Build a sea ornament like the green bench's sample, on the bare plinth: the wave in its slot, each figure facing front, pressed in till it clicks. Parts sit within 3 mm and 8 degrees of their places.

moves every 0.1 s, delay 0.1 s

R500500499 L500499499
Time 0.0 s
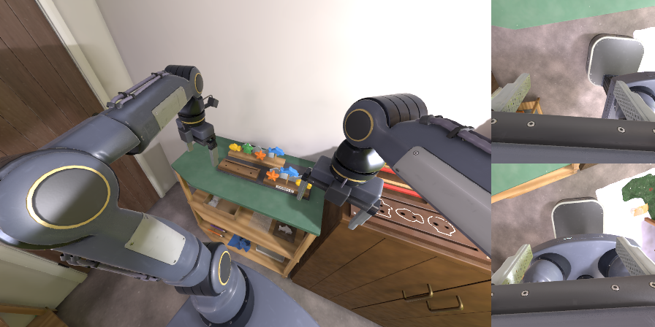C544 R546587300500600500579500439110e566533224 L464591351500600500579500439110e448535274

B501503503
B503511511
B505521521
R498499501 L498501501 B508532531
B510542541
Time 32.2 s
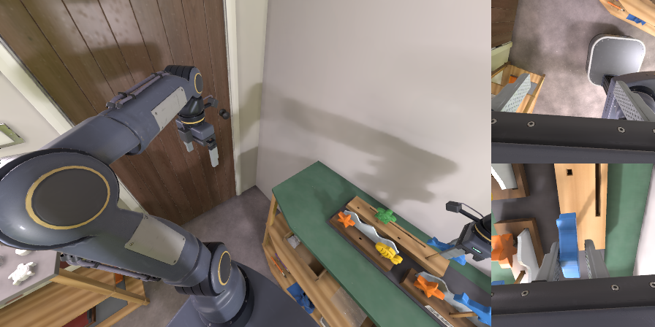C544 R661644295500600500581500558020e609559243 L463591351500600500579500439110e448535274

hold
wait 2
R500488500
R498476500
R489465503
R479462506
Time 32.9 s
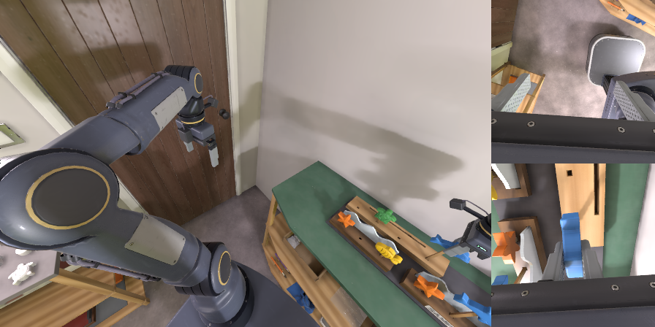C544 R661638295500600500581500558019e607556241 L463591351500600500579500439110e448535274

R468466510
R459474513
R455482515
R453485516
R453489516
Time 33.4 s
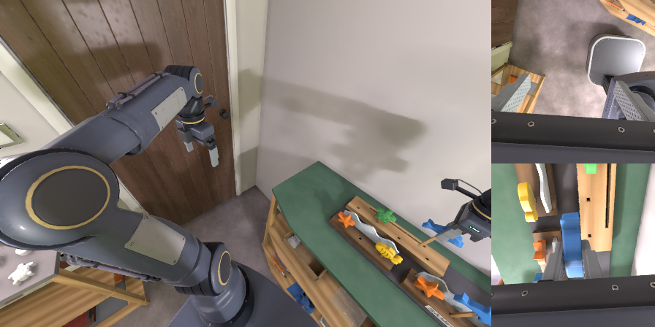C544 R644624301500600500581500558019e599549239 L464591351500600500579500439110e448535274

R453494515
R452502516
R455509515
R463522512
R473534508
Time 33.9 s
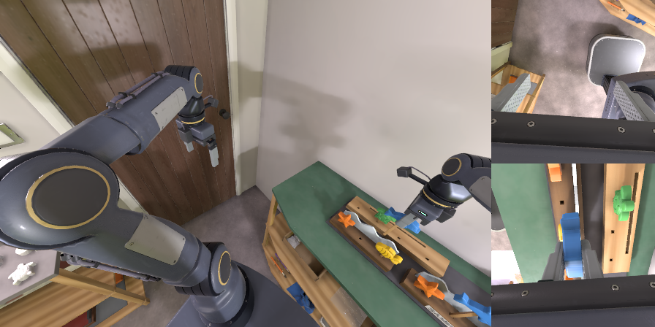C544 R617624311500600500581500558019e590544241 L464591351500600500579500439110e448535274

R485535504
R494529501
R499516499
hold
hold
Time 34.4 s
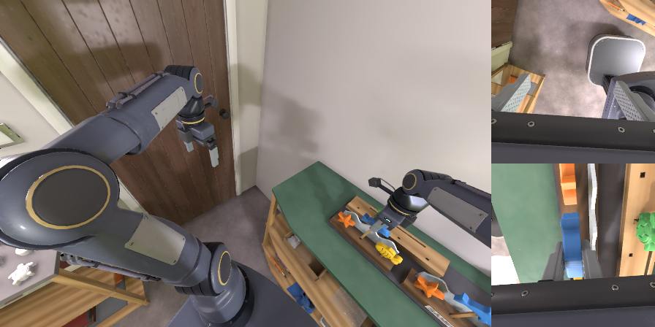C544 R611638313500600500581500558019e591546245 L464591351500600500579500439110e448535274

hold
R500501498
R500504498
R500506499
R500508499
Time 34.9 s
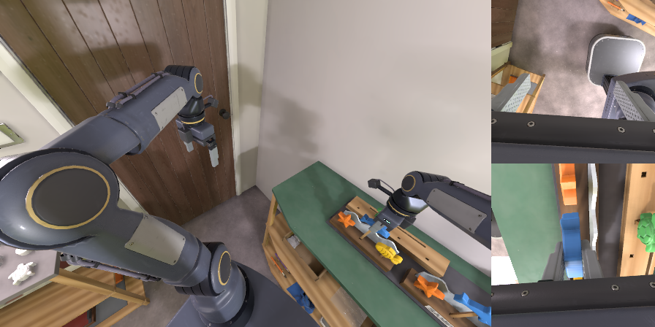C544 R611640313500600500581500558019e591546245 L464591351500600500579500439110e448535274

R500509499
R500508499
R500504499
hold
hold
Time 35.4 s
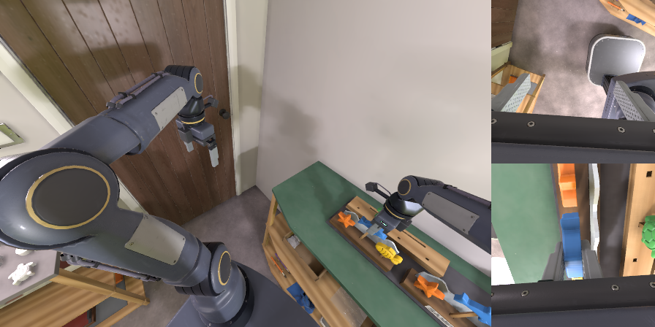C544 R611643313500600500581500558019e592547247 L464591351500600500579500439110e448535274

R500504499500500499500
R500509499
R500511499
R500513499
R501509499
R501504499
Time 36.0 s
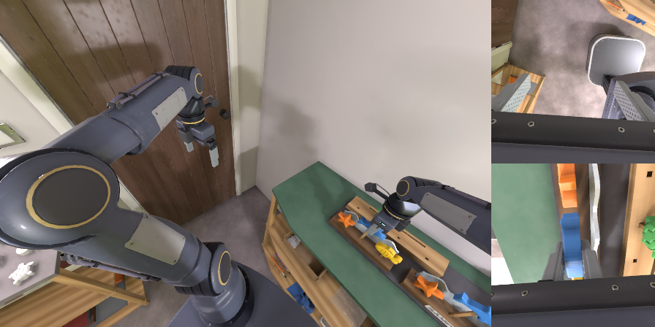C544 R611644313500600500581500558019e592548248 L464591351500600500579500439110e449535275

R501500499
R500496499
R500495499
hold
hold
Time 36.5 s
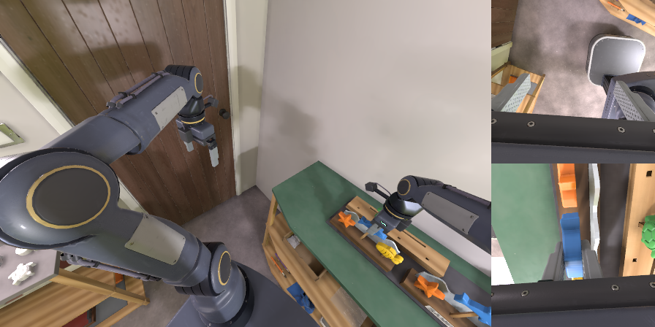C544 R611643313500600500581500558019e591547247 L464591351500600500579500439110e448535274

hold
hold
R500500499
R500502499501500500512
hold
